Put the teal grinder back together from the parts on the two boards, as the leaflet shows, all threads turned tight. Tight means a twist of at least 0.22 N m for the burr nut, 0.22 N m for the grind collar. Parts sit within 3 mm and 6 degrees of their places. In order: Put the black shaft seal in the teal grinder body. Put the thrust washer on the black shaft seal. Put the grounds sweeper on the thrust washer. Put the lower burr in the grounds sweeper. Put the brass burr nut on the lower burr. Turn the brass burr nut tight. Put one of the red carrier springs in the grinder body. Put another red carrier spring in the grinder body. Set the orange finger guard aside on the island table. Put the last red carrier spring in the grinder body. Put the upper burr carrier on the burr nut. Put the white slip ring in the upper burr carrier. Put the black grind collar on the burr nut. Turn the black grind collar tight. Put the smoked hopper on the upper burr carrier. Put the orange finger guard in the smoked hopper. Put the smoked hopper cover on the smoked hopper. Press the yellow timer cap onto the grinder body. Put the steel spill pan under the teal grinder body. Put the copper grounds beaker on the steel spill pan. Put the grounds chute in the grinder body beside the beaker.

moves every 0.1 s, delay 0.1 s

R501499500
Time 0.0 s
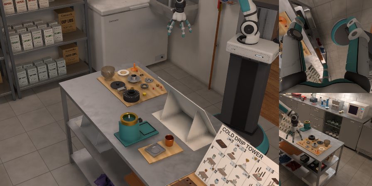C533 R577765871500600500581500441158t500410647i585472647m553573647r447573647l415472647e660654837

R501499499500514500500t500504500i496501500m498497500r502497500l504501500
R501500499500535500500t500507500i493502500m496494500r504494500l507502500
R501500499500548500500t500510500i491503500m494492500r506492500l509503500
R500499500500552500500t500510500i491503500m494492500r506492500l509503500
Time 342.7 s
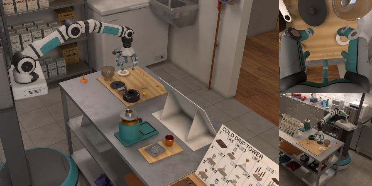C533 R482810820500600499548501588108t500438646i559481646m536550647r463550647l441481647e399720767

R485519538
R488518528
R493514517
R496511507
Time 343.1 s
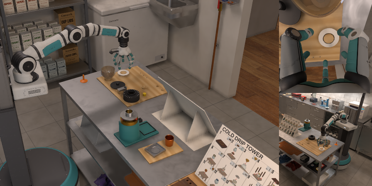C533 R475819839500600499547501588108t500438646i559481646m536550647r463550647l441481647e398733776

R498505501
R499501499
hold
hold
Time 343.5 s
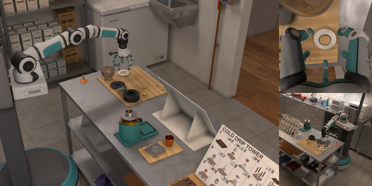C533 R475823841500600499547500588108t500438646i559481646m536550647r463550647l441481647e398736777

hold
hold
R499499497
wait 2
R500499498t500501500i499500500l501500500
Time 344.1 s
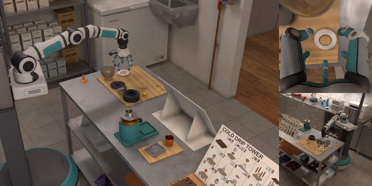C533 R475823840500600500547500588108t500438646i559481646m536550647r463550647l441481647e398735777

R500504498t500504500i497501500m498497500r502497500l504501500
R500511499i495501500m497496500r503496500l505501500
R500516499t500501500i499500500m499499500r501499500l501500500
R499518499t500501500i499500500m499499500r501499500l501500500
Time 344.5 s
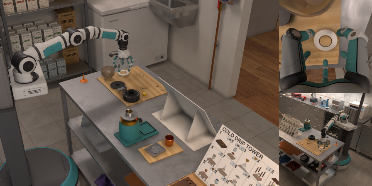C533 R475826840500600500547500588101t500442646i556482646m535547647r465548647l445482647e398737777

R499516499501500500500
R499513499
R499508498
R499506498
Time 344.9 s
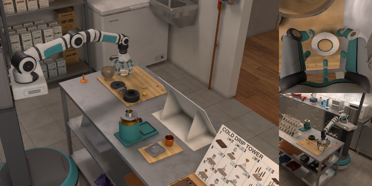C533 R475833841500600500547500588101t500442646i556482646m534547647r465547647l444482647e399741778

hold
hold
hold
Rt500504500i497501500m498497500r502497500l503501500
Rt500507500i493502500m496494500r504494500l507502500
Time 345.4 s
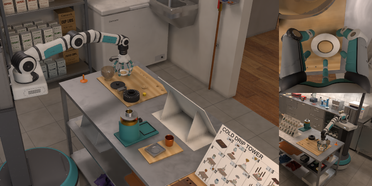C533 R475835840500600500547500588101t500442646i556482646m534547647r465547647l444482647e399742778

Rt500510500i490503500m494492500r506492500l509503500
Rt500511500i489504500m493491500r507491500l511504500
Rt500506500i493503500m496494500r504494500l507502500
Ri496502499m497496499r503496499l505502499
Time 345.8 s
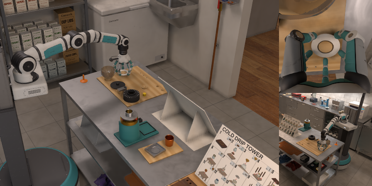C533 R475835840500600500547500588082t500452647i547484647m529540647r471540647l453484647e399742778

Rt500504499i494502499m496494499r504495499l506502499
hold
Rt500507499i492503499m495493499r505493499l508503499
Rt500506499i491503498m495492498r505493498l508503498
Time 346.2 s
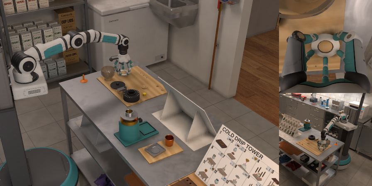C533 R475834841500600500547500588073t500456646i542486646m526536646r474536646l458486646e399742778

Rt500506499i490504498m494492498r506492498l509503498
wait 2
R499498498
R499494498
R499489498
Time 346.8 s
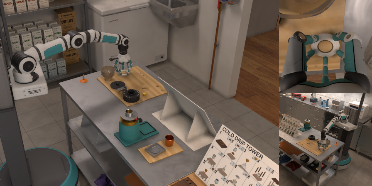C533 R475834840500600500547500588070t500458646i542486646m526536646r474535646l458486646e399742778

R499485497
R502480491
R506474482
R511470468
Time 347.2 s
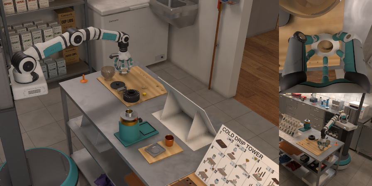C533 R476827838500600500547500588070t500458646i542486646m526536646r474535646l458486646e399737777

R515469455
R516471446
R516473441
R516475438
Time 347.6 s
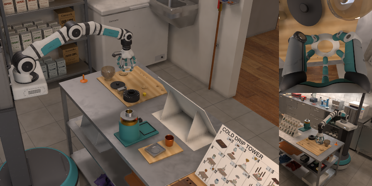C533 R483814818500600501547499588070t500458646i542486646m526536646r474535646l458486646e400722767

R515478437
R513480437
R512480437
R511481436
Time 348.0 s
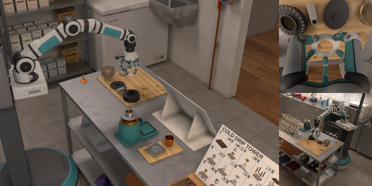C533 R489805791500600501547499588070t500458646i542486646m526536646r474535646l458486646e401710754

R510483435
R509484434
R507484434
R506485434
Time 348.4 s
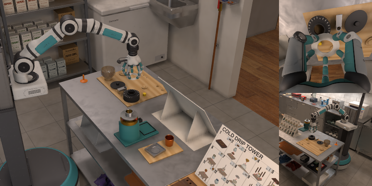C533 R494798763500600501547499588070t500458646i542486646m526536646r474535646l458486646e400702741

R505485434
R503487434
R502487434
R501488434
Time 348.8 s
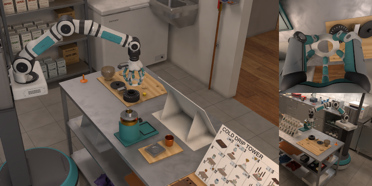C533 R496792734500600501547499588070t500458646i542486646m526536646r474535646l458486646e399698728

R500488434
R499488434
R497489434
R496491434
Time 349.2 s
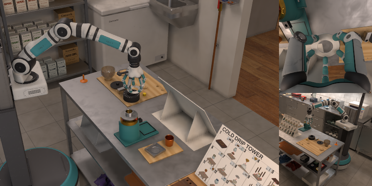C533 R497788705500600501547499588070t500458646i542486646m526536646r474535646l458486646e399698716

R494492434
R492493435
R491495438
R491497445
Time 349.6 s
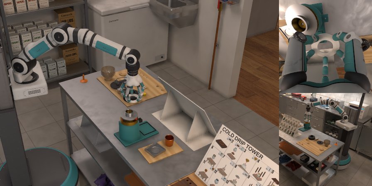C533 R494785676500600501547499588070t500458646i542486646m526536646r474535646l458486646e398700704

R492500454
R492503466
R493506477
R496508489
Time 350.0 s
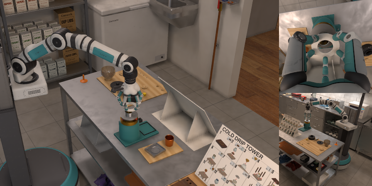C533 R491786657500600501547499588070t500458646i542486646m526536646r474535646l458486646e398704695

R498508497499500500500
hold
hold
hold
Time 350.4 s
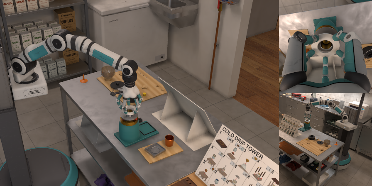C533 R491789655500600500547500588070t500458646i542486646m526536646r474535646l458486646e399705694

R499499500
hold
R497501501
R495503502
R496507502
R498511501
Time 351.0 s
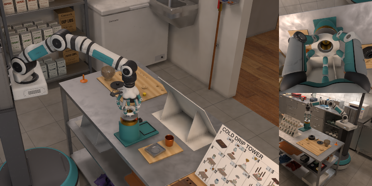C533 R490790656500600500547500588070t500458646i542486646m526536646r474535646l458486646e398704694

R498512500
R499509500
R499506501
R499504501
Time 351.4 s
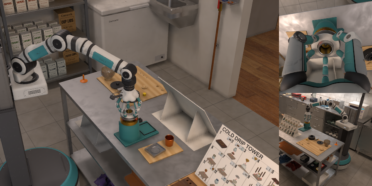C533 R490795655500600500547500588070t500458646i542486646m526536646r474535646l458486646e399705694

hold
hold
R498499500
hold
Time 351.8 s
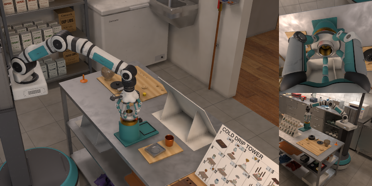C533 R490796656500600500547500588070t500458646i542486646m526536646r474535646l458486646e399706694

hold
R499499501t500501499i494502498m496495498r504496498l505502498
Rt500495500i501500500m501501500r499502500l498500500
Rt500491500i506499500m504505500r496506500l494499500
Rt500491501m504506501r496507501l493498501
Rt500495501
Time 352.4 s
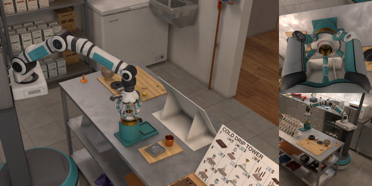C533 R490796656500600500547500588075t500454646i543486646m527536646r473537646l457486646e399706694

Ri503499500m502502500r499502500
Ri501499500l499500500
R499497501
R499492501
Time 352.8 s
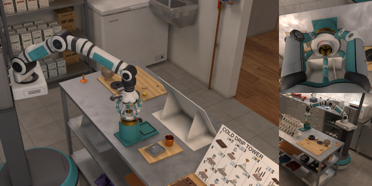C533 R490796656500600500547500588086t500449647i548484646m530541647r470541647l452484647e399706694

R498486501t500498500i502500500m501502500r499501500l499499500
R498479503t500495500i505499500m503504500r497504500l495498500
R499475509t500492500i508497500m505507500r495507500l492497500
R500479524t500490500i510496500m506509500r493509500l490497500
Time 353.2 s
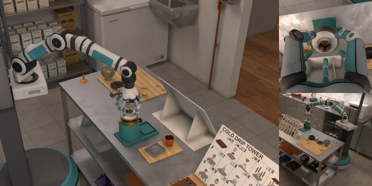C533 R490790657500600500547500588091t500446647i551484646m532543647r469543647l449483647e398704694

R499487541t500489500i511496500m506510500r493509500l489497500
R500495557t500489500i511497500m507510500r493509500l489497500
R500502565t500490500i510497500m506508500r494508500l490497500
R500509568
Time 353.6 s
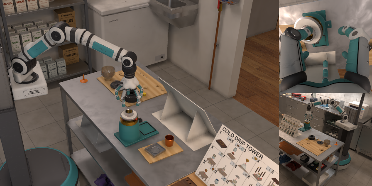C533 R490786676500600500547500588118t500433647i563479647m539555647r461554647l436480647e396697702

R500512568
R500515568
R500517567
R500520565
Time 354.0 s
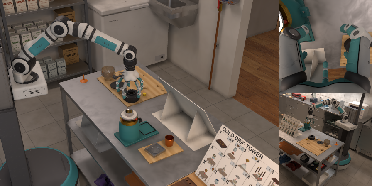C533 R491792706500600499547501588127t500428647i568478646m542558647r458558647l432478647e395694714

R500522565
R500524564
R500525562
R500528557
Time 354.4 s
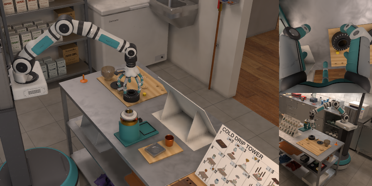C533 R491802735500600499547501588127t500428647i568478646m542558647r458558647l432478647e398697726

R500529550
R500528538
R500524526
R499518514
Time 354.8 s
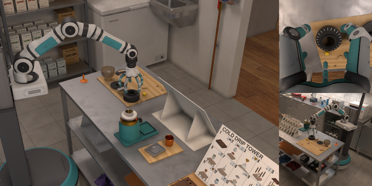C533 R491815755500600499547501588127t500428647i568478646m542558647r458558647l432478647e402704736

R499512505
R499505501
R499501499
hold
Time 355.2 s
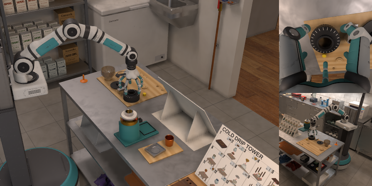C533 R491820757500600500547500588127t500428647i568478646m542558647r458558647l432478647e404707738

hold
R500505499t500502500i498501500m499499500r501499500l500500499
R500512499t500503500i496501500m498498500r502498500l502501500
R499518499t500508500i490503501m494492501r506492501l509503501
R499520499t500501500i498500500m500499500r501499500l502500500
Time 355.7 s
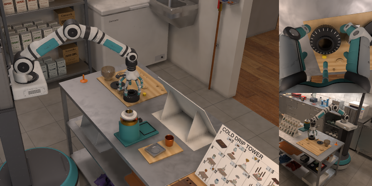C533 R491822757500600500547500588125t500429647i567478646m541557647r459557647l432478647e405709738

R499518499i502499500r499501500l499500500
R500515499
R500510499
R499507500
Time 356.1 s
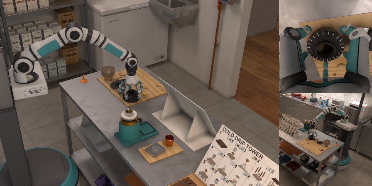C533 R491831757500600500547500588122t500431647i565479647m541555647r460556647l434479647e407713739

Ri501500500m500501500
hold
Rt500502500i499501500m499499500r500499500l501500500
R499499499t500506500i495502500m497496500r502496500l504501500
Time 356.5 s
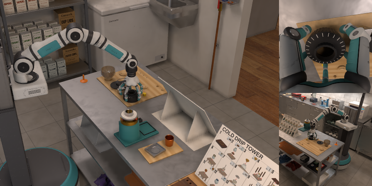C533 R491833757500600500547500588123t500431647i566478647m541556647r459556647l434479647e408714739

Rt500509500i492503500m495493500r505494500l507502500
Rt500510500i490503500m494492500r506492500l510503500
Rt500507500i495501500m494492500r506492500l510503500
Rt500494500i500499500m500501500r500501500l504501500
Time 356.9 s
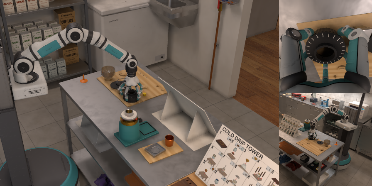C533 R491833757500600500547500588109t500439647i559481647m537551647r463551647l441481647e408714739

Rt500499500i493502500m496495500r504495500l505502500
Rt500506500i485505499m491488499r508488499l512504499
Rt500513499i478507497m487482497r513482497l520507497
hold
Rt500510499i480508497
hold
Rm488485498
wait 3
R500498500
hold
R499499500
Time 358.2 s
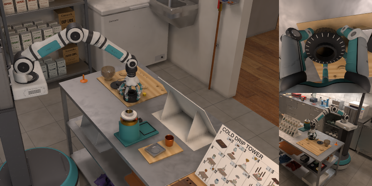C533 R491833757500600500547500588106t500438647i557480647m536549647r464549647l442481647e408714739

hold
hold
R499493499
R499487498
R499480494500498500500
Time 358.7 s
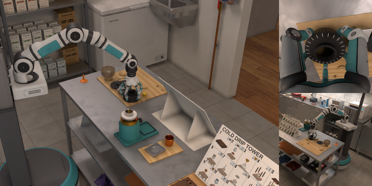C533 R491832757500600500547500588106t500438647i557480647m536549647r464549647l442480647e408713739

R499475487500496500500
R499468474500493500500
R498465462500489500500
R498463453501483500500
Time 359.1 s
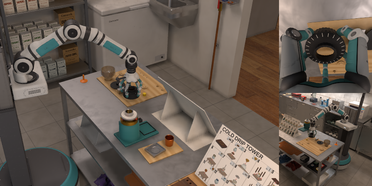C533 R491822751500600500541500591106t500438647i557480647m536549647r464549647l442481647e405707735

R498462448500479500500
R499463445500477500500
R498465444500474501500
R498466443499472501500
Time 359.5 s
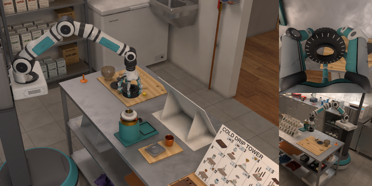C533 R491806730501600501513499599106t500438647i557480646m536549647r464549647l442481647e399698725

R498467443499472500500
R498468442500471500500
R498470441500471500500
R498472441499472500500
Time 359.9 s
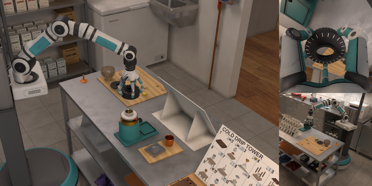C533 R491791704500600501470499595106t500438647i557480646m536549647r464549647l442480647e395694715

R498474441499474500500
R497477440500476500500
R497482440500479500500
R498489446499483499500
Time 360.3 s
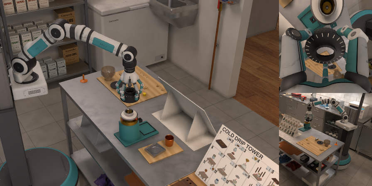C533 R490781678500600501435499576106t500438647i557480646m536549647r464549647l442480647e394695704

R498498455499488500500
R498509469500492500500
R498517481500495500500i481509498r513485498l519508498
R499516492
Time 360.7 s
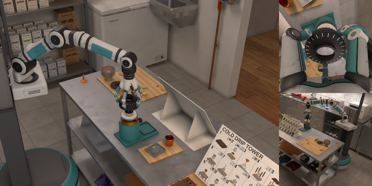C533 R490780658500600501421499562106t500438647i557480646m536549647r464549647l442480647e397701696

R499510498499499499500
R498505501
hold
hold
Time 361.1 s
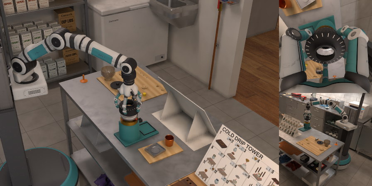C533 R490786656500600500420500560106t500438647i558480647m536549647r464549647l442481647e397703694

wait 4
R498498502
hold
hold
hold
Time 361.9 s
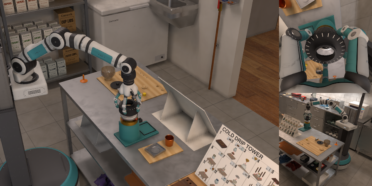C533 R490786656500600500420500560106t500438647i558480647m536549647r464549647l442481647e397703695

R499501500
R499503500
R499507500
R499511500
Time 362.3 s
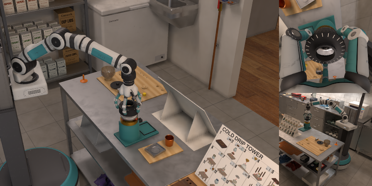C533 R490787656500600500420500560106t500438647i558480647m536549647r464549647l442481647e397703694

R498513501
R498512501
R499512501m487485498
R499512500
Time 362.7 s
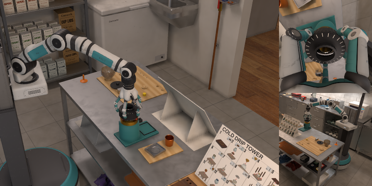C533 R490793656500600500420500560106t500438647i558480647m536549647r464549647l442481647e398704694

R499510501
R498508501
R498506501
R499503500
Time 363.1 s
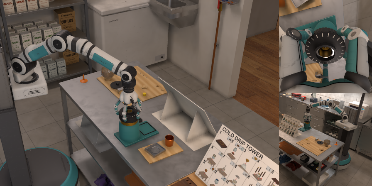C533 R490798656500600500420500560106t500438647i558480647m536549647r464549647l442481647e399706694

R499501501
hold
hold
R499500501500522500500
R499500501500544500500
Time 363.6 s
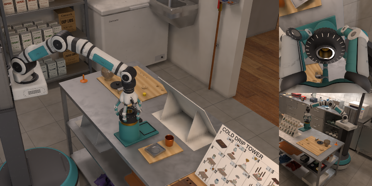C533 R490799656500600500422500563106t500438647i558481647m536549647r464549647l442481647e400706694

R499500501500552500500
R499500501501552500500
R499500501501552500500
R498500501500553500500
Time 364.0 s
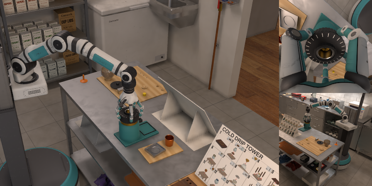C533 R490799656500600500488500599106t500438647i558481647m536549647r464549647l442481647e400706694

R498500501500553500500
R499500501500552500500
R499500500500552500500
R498500500500552500500
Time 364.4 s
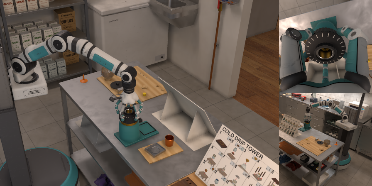C533 R490799656500600500562500579106t500438647i558481647m536549647r464549647l442481647e400706694

R498500501500553500500
R498500501500553500500
R498500501500552500500
R498500500500552500500
